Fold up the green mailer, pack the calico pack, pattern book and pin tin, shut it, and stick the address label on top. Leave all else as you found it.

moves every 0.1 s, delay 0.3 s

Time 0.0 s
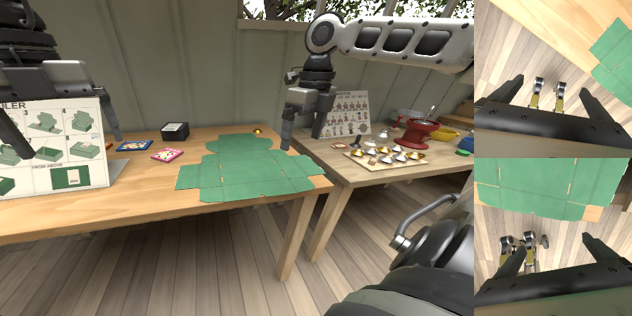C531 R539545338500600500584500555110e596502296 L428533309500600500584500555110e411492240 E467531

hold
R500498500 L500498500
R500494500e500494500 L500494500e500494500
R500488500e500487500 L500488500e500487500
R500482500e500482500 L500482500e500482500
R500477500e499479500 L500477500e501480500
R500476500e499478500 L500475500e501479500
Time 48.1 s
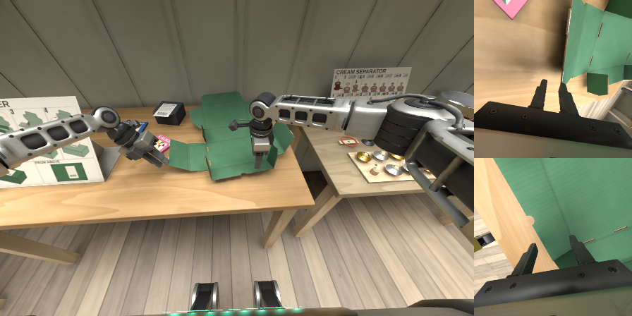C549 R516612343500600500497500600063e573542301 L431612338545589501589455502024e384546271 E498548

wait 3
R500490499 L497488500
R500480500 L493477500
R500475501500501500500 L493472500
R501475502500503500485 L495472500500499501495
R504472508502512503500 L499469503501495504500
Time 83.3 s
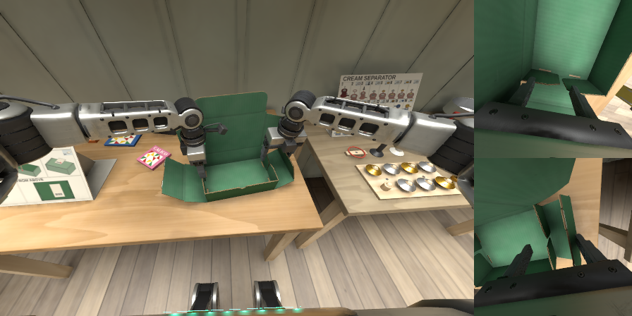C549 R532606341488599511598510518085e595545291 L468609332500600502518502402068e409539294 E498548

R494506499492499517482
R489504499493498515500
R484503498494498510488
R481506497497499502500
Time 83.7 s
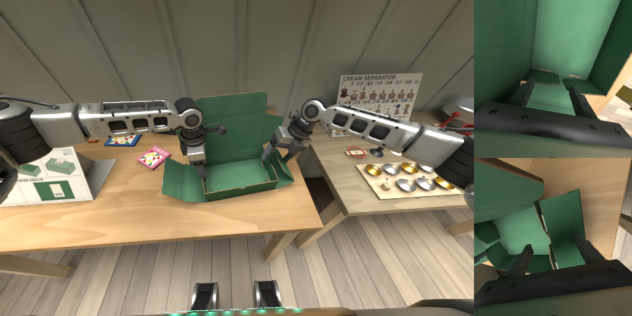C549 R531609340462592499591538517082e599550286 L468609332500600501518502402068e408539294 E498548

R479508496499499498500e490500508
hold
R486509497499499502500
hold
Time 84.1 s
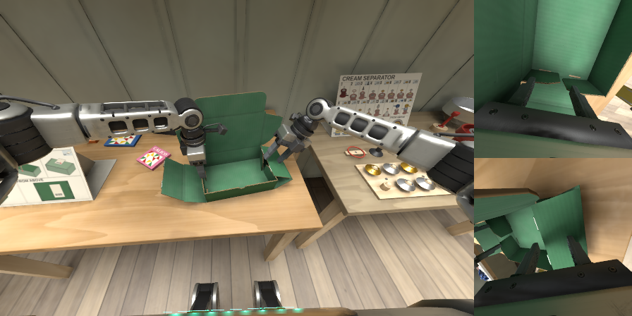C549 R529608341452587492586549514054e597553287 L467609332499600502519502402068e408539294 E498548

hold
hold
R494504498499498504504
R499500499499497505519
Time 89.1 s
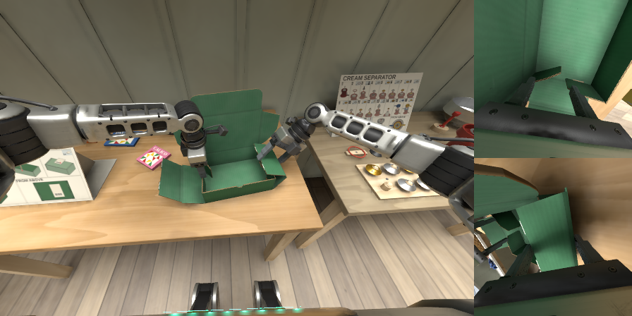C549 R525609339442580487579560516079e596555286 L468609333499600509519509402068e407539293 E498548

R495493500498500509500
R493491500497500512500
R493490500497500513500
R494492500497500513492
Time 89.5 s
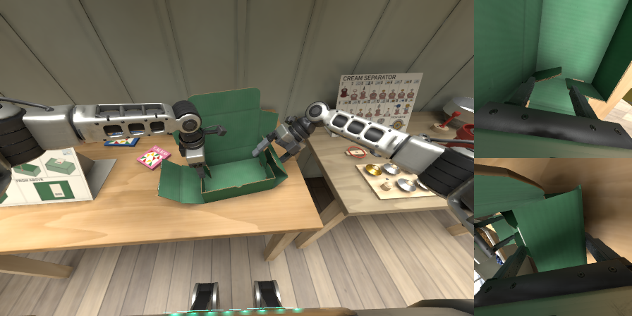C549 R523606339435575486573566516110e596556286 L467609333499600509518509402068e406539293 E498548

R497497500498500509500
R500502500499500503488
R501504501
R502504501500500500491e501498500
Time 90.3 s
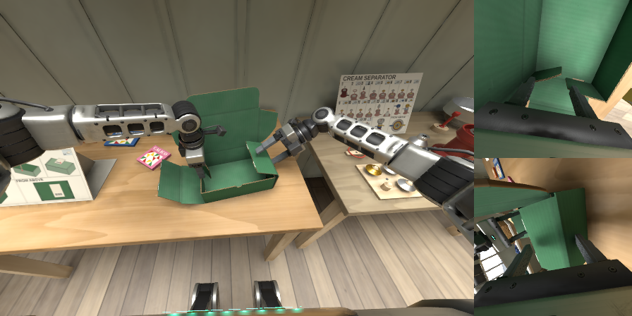C549 R521604338422561483559579513085e596560284 L467609333499600509518509402068e406539292 E498548

R501505502
R501504501500500499496
R500505501501500494500
R499505501502500489495
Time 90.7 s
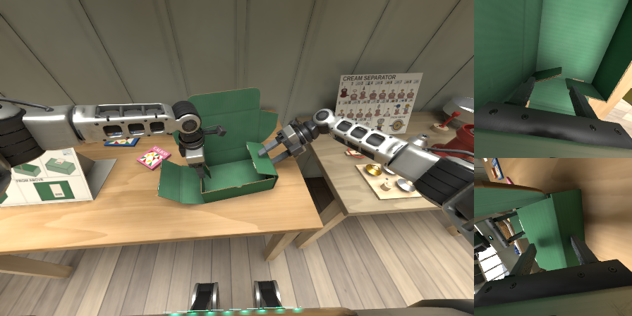C549 R523606339422561483559579513069e596560284 L467609333499600509518509402068e406539292 E498548

R498505500503500487500
R498505500503500486497
R499505501503501486500
R499504501504501487496
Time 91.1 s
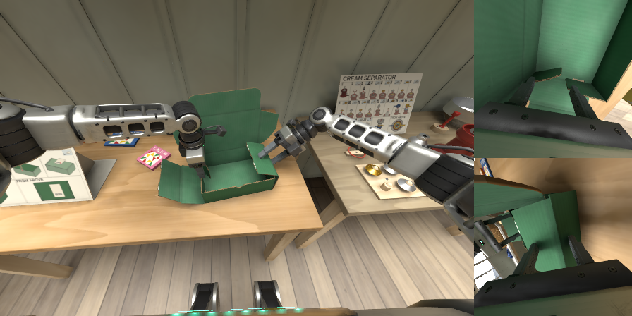C549 R523607339430570485568572515060e596559285 L467609333499600509518509402068e406539293 E498548

R499505501505501487500
R499505501505501487500
R499503501503501492500
hold
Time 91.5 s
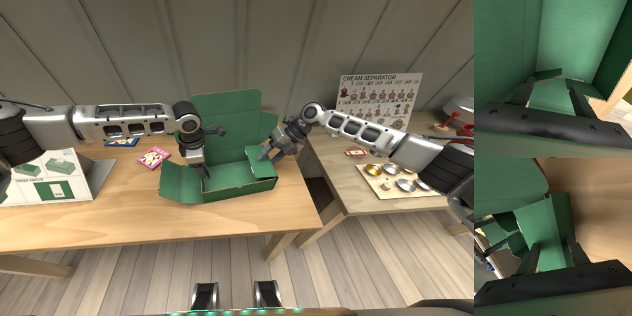C549 R522609339445583490581555518053e595555287 L467609333499600509518509402068e406539293 E498548

hold
hold
hold
R500502501
R499503501
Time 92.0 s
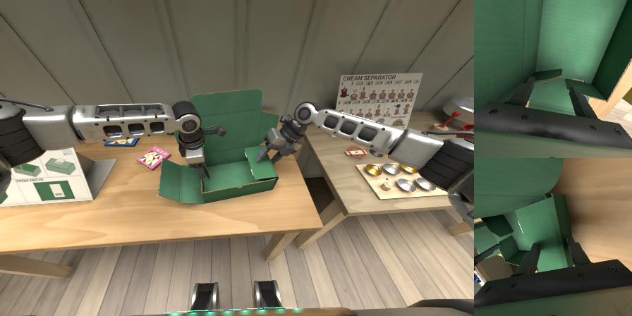C549 R522610339454588494586547519053e595553288 L467609333499600509518509402068e406539292 E498548

hold
hold
hold
R498502500503501493496e498492505
R497502500506501486493
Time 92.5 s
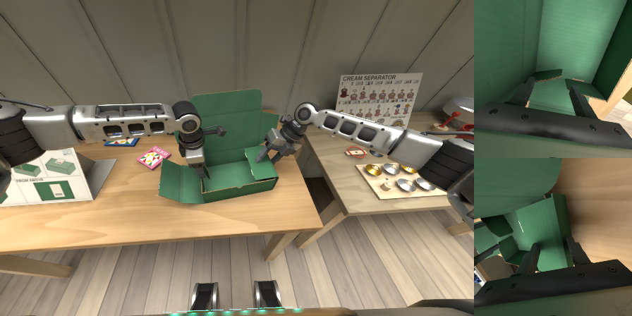C549 R522610339454588494586547519053e595553288 L467610333499600509518509402068e406539293 E498548

R497503500509501485500
R499504501510502486497
R500507501511502486500
R501508501512502487493
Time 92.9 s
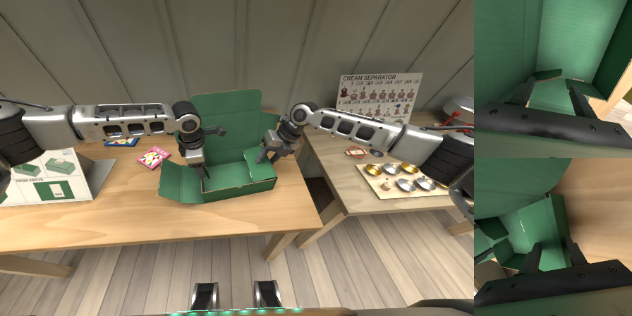C549 R522611339463593498591537520047e593550290 L467609333499600509518509402068e406539292 E498548

R502510502513501489500
R502513503515501492490
R504515505516501495490
R504518505516501498490
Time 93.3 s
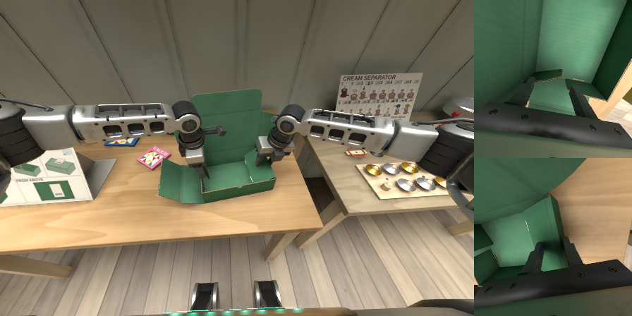C549 R522613339483597516597514522037e591548292 L467609333499600509518509402068e406539293 E498548

R506518506514500499487
R507517505511500499490
R509518505506501498490
R510518505501501497490
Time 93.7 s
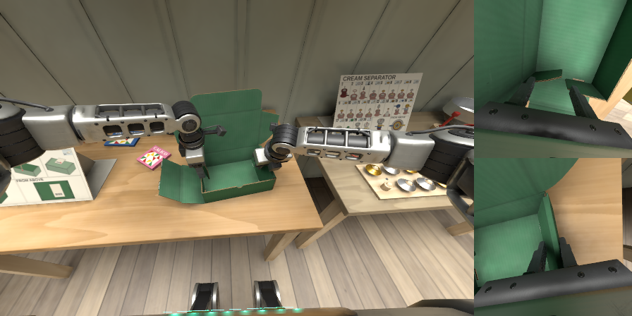C549 R523617340491592539598500522023e592551291 L467609333499600509518509402068e406539293 E498548

hold
R510518505499501496500
hold
hold
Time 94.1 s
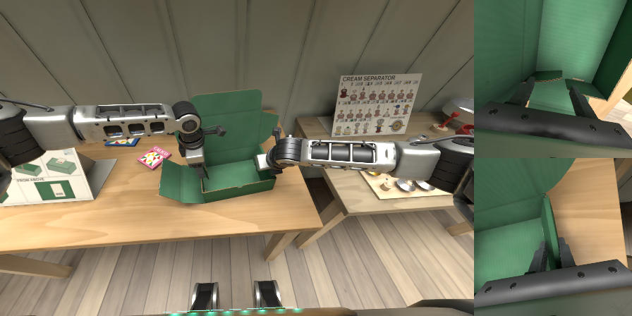C549 R523617341488586550597500523022e595553289 L467610333499600509518509402068e407539293 E498548

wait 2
R508515504498502496510
R505512503498502496509e494500504
R499506502
R497499501500500497500
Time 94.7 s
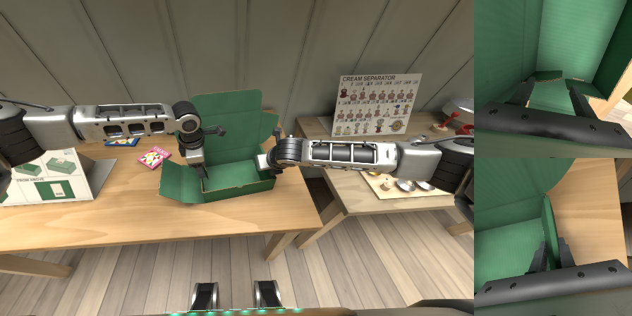C549 R523617341488586550597501523022e595553289 L467609333499600509518509402068e407539293 E498548

R497503501
R500509502500500499489
R503509502
R505508502500501499490
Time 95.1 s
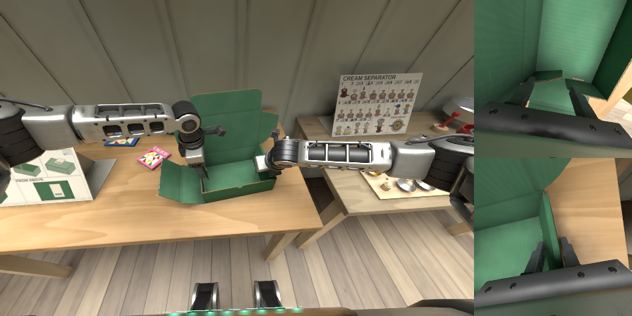C549 R523619341491587549598498522032e593553290 L466609333499600509518509402068e406539293 E498548

R507508502500501498490
R508508503500501497490
R509507503499501497490
R509507503499501496490
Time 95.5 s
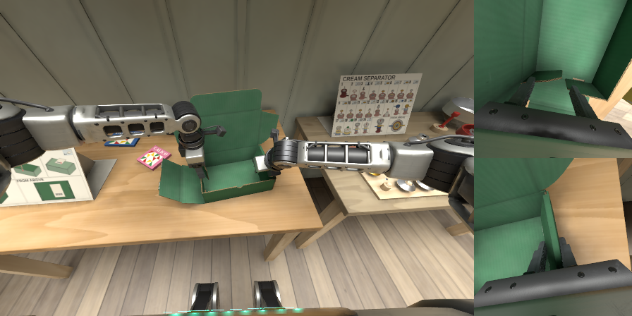C549 R523620341489586549597499522025e594553289 L467610333499600509518509402069e406539293 E498548

R509507503500501496490
R510506503500501496490
R510506503500501495490
R509507503500501495490
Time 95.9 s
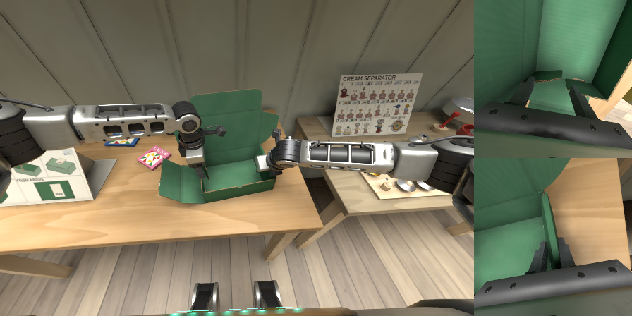C549 R523619341488586549597501523022e595553289 L467610333499600509518509402069e407539293 E498548

R508507503500501495491
R508507503500501495492
R508507503500501495492
R508507503500501495492
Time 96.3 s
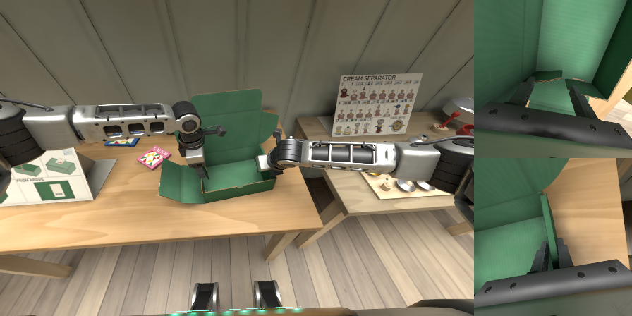C549 R524619341488586549597501523017e595553288 L467610333499600509518509402069e407539293 E498548

R507507502500501496492
R507507502500501496492
R506507502499501496494
R504507502499501497495
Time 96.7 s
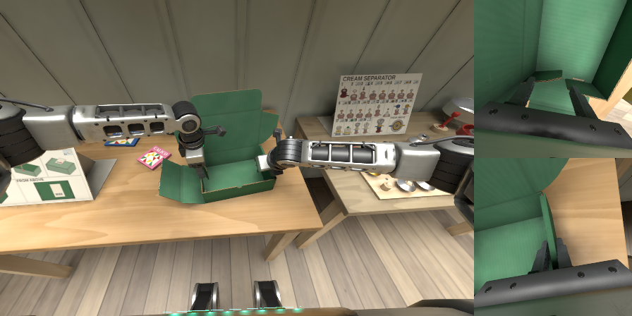C549 R524619341488586549597500523015e595553289 L467610333499600509518509402069e407539293 E498548

R504507502499501498495
R504507502499501498495
R504507502499501498506
hold
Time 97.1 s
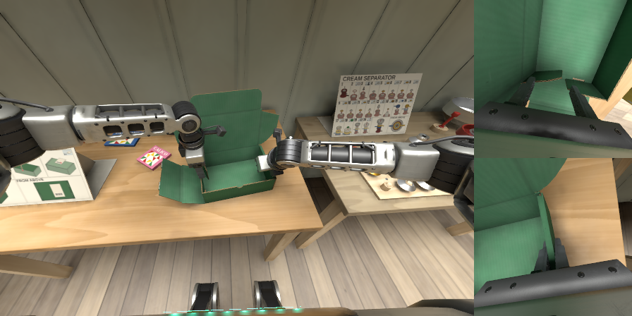C549 R525619342490586550597499522009e595553289 L467610333499600509518509402069e406539293 E498548

R504508502
hold
R504509502
R504512502
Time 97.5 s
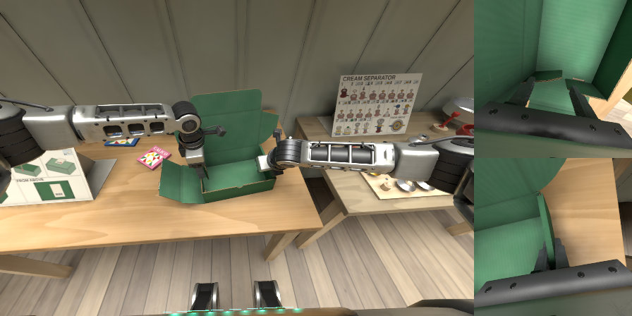C549 R525620342490586549597499522010e595553289 L467610333499600509518509402069e406539293 E498548

R504517501
R504520501
R504521501
R504521501
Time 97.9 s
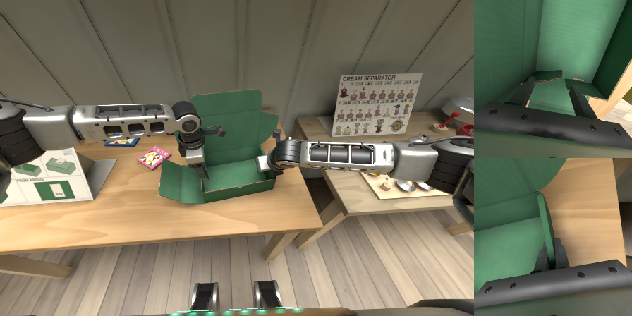C549 R525620342490586550598499522010e595553289 L467610333499600509518509402068e407539293 E498548

R504522500
R505521501
hold
R504520501
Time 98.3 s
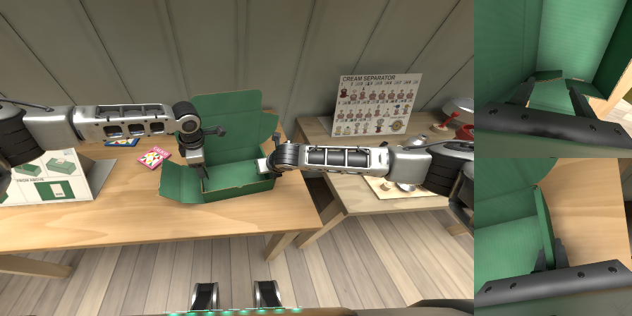C549 R525624342490587549598499522010e594555289 L467610333499600509518509402068e407539293 E498548

hold
hold
R503516501 L499490493495493498496
R502513501e497503501 L498468490492484494491
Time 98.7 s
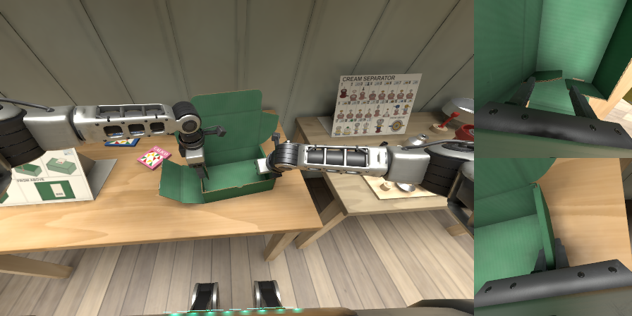C549 R525624342490587548597499522009e594555289 L467610333499600509518509402068e407539293 E498548

R502511501 L491454491493475490500e476480487
R501509501 L481457489493468487497
L472468488493463484500
L466478488493461482500
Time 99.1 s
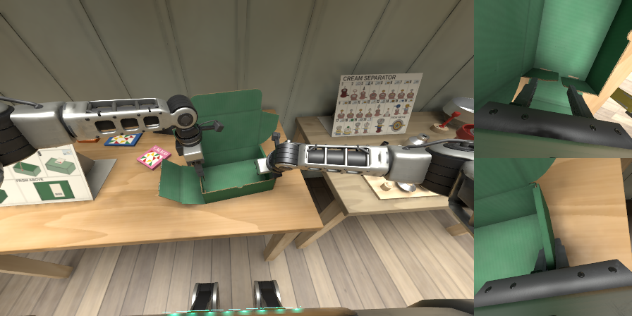C549 R525624341490587548597499523009e594554289 L466603330502600504529503404059e404537291 E498548

L462487488493461482500
L460495488492463482500
L458509489489466480500
L456522490488469479500
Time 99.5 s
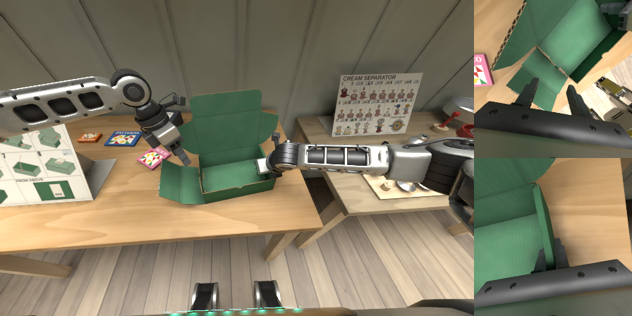C549 R525624341490587548597499523009e594554289 L455588324524597501572483433056e387533277 E498548

L455529491487471479500
L459532492488474480500
L475536496491480483500
L494540500494487487500
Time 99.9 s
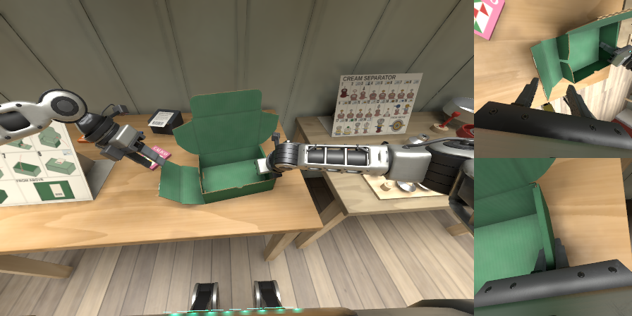C549 R525624341490587548597499523009e594554289 L437591319550586507586452481056e373535254 E498548

L511539503497494492500e505514512
L522534505500498495500e507514518
L528525506501500497500
L529515507
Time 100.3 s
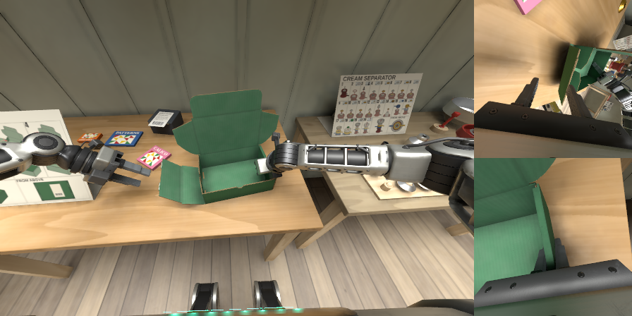C549 R525624341490587548597499523009e594554289 L426606317568572514571431514056e371539245 E498548

L529505507
L529498507500500500500
L528494507
L528491507
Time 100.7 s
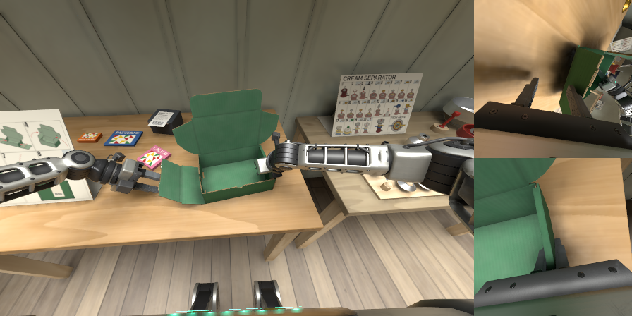C549 R525624341490587548597499523009e594554289 L436617319571568515567427515056e374544252 E498548

L528491507
L528491507
L527493506e508496517
L527494506500500501500
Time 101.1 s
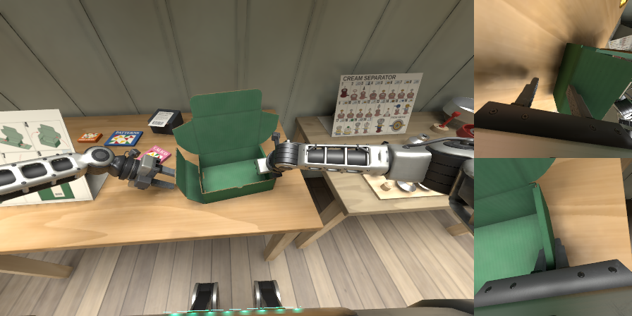C549 R525624341490587548597499523009e594554289 L449614322571568515567427515056e376546258 E498548

L524496506499500504500
L522498506498500507497
L522499504497501510500
L519502503497501514500
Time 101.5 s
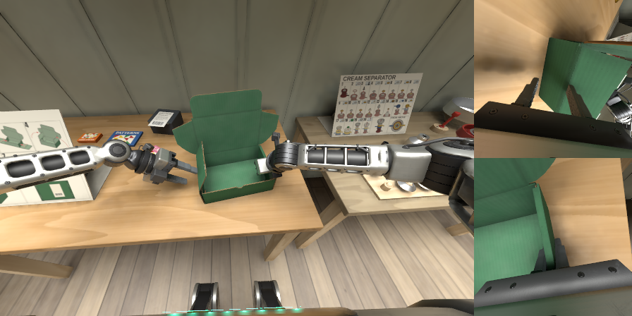C549 R525624341490587548597499523009e594554289 L461611324571569515567428515056e380545265 E498548

L512504502498499518500
L506505502498499518500
L502504502499499512500
hold
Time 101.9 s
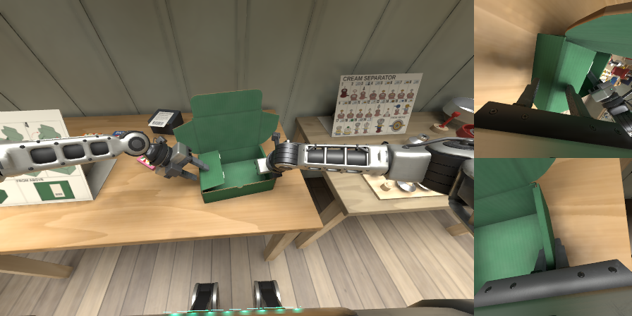C549 R525624341491587548598499522009e594554289 L469609326560579513577438517053e385540275 E498548

hold
hold
L499503501499500502496
L499504501500499509500
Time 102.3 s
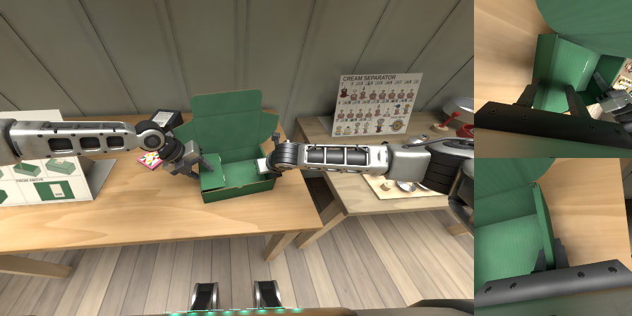C549 R525624341491587548598499522009e593554289 L471610327546588513586453519053e390536281 E498548

L499506502501498517500e519486518
L499508502502498520500
L499509502504497521495
L498511502506497520500
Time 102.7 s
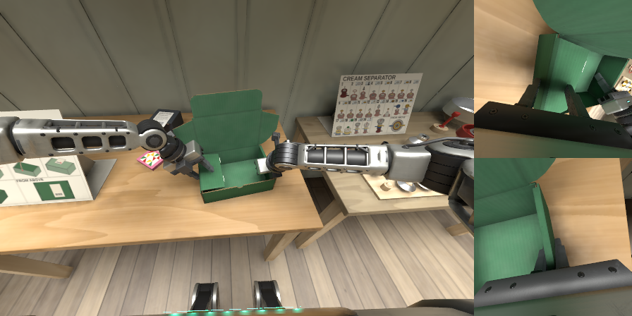C549 R525624341491587548598499522009e594554289 L471610327541590514588457519049e392535283 E498548

L498512502508498519493
L496515503511499517500
L496517503514499514493
L496518503516499511500
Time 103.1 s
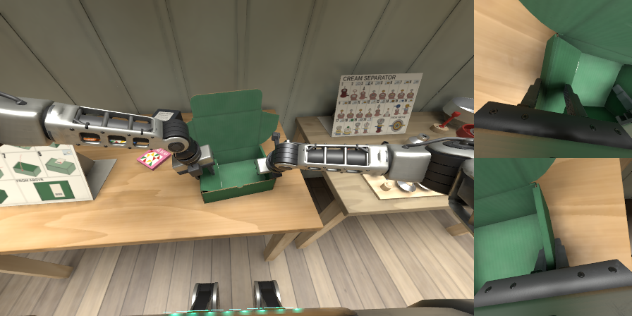C549 R525624341491587548598499522009e593554289 L470614327512597521596484521044e403530291 E498548

L496517503515500508490e515511506
L495511501509500504500
L497508499502500501490
L495506498499500500488
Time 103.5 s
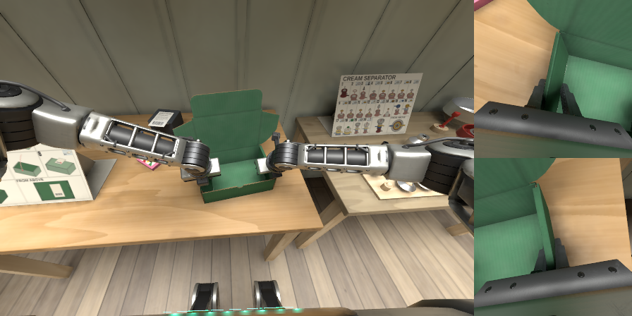C549 R525624341491587548598499522009e593554289 L469620328490591540598501522031e413533296 E498548

L496504498498500501491
L495503498498500502492
L494502498
hold
